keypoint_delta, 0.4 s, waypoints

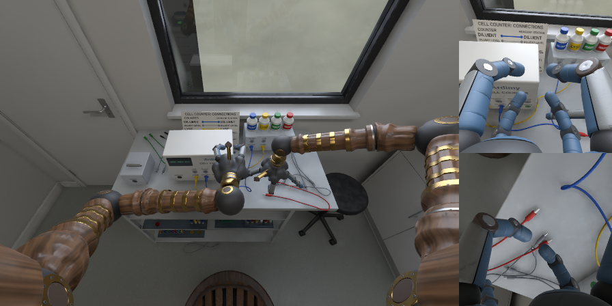R 202 807 469, 0 100 -1, 16 1 99, 23, tips 0 -21 163, 146 0 157, 0 21 163, -146 0 157. L 3 597 490, 0 39 92, 67 -69 29, 57, tips 0 38 179, 38 0 179, -1 -38 179, -38 0 179. Base. Head 0 50. Camera 1742, 0 77 64, 100 0 0

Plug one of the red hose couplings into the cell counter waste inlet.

R500502504499500496501500504t500500500i500500500m500501500r501500500 L500503506503499502497505498t500500500i500500500m500500500r500500500 B476502500
